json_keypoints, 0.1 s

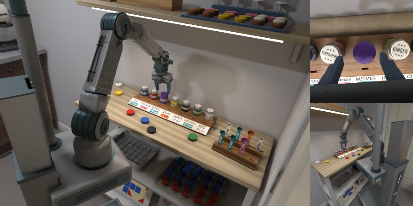R 570 245 955, 23 9 -97, 42 -91 1, 66. Base. Camera -134 -684 1544, 50 71 -50, 84 -55 6
{"arm": {"points": [542.4, 233.5, 1071.4, 551.6, 283.9, 954.7, 587.5, 205.7, 955.5]}, "base": [0.0, 0.0, 0.000]}

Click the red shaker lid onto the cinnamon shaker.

{"arm": {"points": [504.9, 240.4, 1065.6, 505.9, 288.5, 947.5, 545.1, 211.9, 948.0]}, "base": [0.1, 0.0, 0.000]}
